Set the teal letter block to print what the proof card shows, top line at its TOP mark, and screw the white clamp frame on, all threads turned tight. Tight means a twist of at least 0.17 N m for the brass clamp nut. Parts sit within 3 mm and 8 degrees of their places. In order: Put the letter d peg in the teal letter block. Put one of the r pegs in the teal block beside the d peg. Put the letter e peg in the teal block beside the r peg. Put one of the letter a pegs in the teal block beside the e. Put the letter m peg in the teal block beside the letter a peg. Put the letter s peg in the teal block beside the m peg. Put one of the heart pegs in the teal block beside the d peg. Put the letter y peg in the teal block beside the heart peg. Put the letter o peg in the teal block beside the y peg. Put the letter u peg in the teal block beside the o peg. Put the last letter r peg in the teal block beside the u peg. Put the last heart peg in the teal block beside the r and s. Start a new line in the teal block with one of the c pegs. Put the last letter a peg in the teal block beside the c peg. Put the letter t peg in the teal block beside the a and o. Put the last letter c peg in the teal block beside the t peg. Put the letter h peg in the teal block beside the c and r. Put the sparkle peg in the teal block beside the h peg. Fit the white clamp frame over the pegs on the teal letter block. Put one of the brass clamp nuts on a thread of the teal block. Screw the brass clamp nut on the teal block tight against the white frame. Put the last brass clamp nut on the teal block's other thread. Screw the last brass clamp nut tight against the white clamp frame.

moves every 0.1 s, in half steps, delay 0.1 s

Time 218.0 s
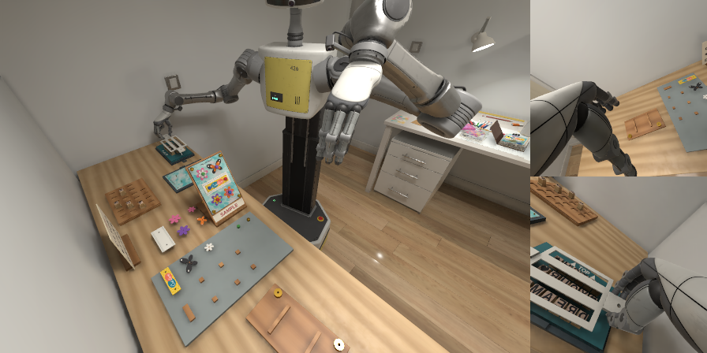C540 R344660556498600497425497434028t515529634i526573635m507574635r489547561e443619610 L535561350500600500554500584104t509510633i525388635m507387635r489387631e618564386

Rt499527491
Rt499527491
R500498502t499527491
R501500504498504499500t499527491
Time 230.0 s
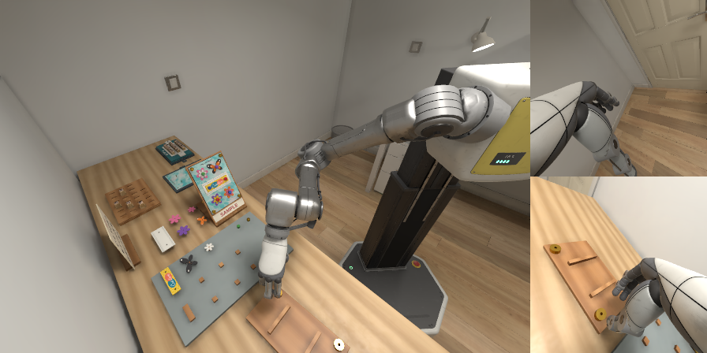C540 R503659324500600500468500405035t514525634i525576636m507577635r489543571e544621427 L758561253500600500498500600104t509510633i525388635m507387635r489387631e807564329

R502540501
R500522502
hold
hold
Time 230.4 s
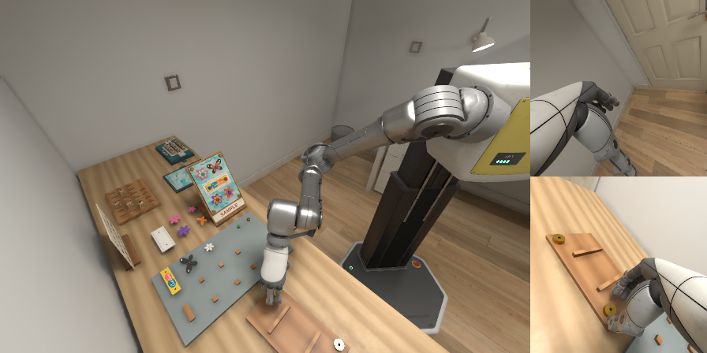C540 R503667323500600499468499405035t514525634i525576636m507577635r489543571e548625426 L758561253500600500498500600104t509510633i525388635m507387635r489387631e807564329

hold
hold
R500510502
R500520500
R500520500
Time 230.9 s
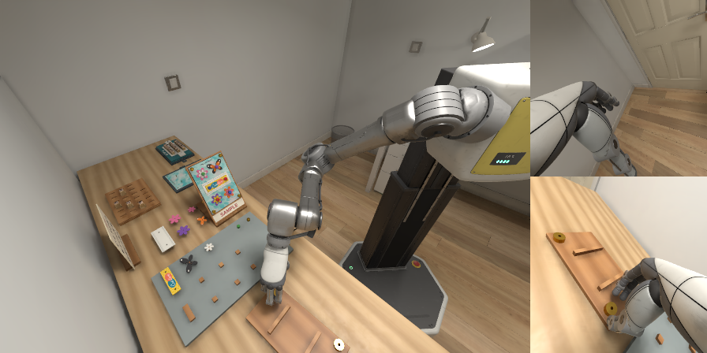C540 R503669324500600500468500405035t514525634i525576636m507577635r489543571e548625426 L758561253500600500498500600104t509510633i525388635m507387635r489387631e807564329

R500516502t500501500i500497500m500498500
R500512502t501505500i500494500m500495500
R500506502t501508500i500491500m500491500
R500502502t502510501m500490500
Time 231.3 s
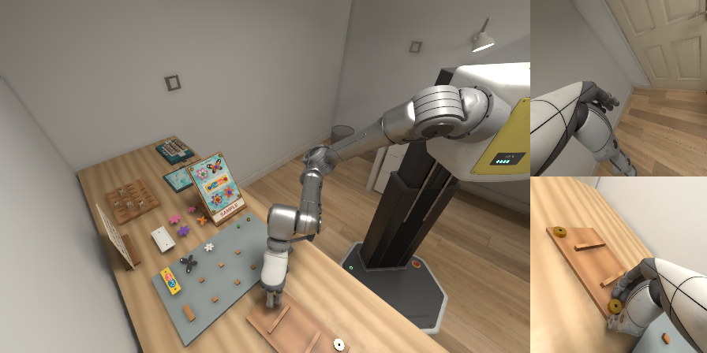C540 R503672324500600499468500405029t515527634i525572636m507573635r489543571e549627426 L758561253500600500498500600104t509510633i525388635m507387635r489387631e807564329

Rt501508501i500493500m500495500
Rt500500499i500497499m500499499
Rt500503498i500496499m500497498r500500499
Rt500508497i499495498m500495498r500500497
